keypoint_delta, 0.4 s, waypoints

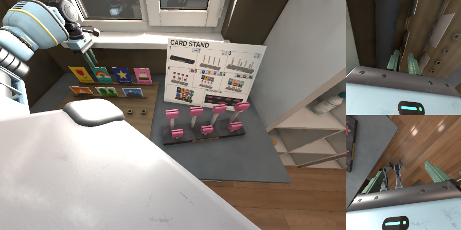R 362 195 -48, 0 100 1, 78 1 -62, 110. L -422 331 582, 1 100 0, -4 0 -100, 25. Base. Head 38 54. Camera 482, 0 81 59, 100 0 0

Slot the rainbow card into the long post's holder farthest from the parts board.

R500500500 L500545501500499500500499500 B500500500
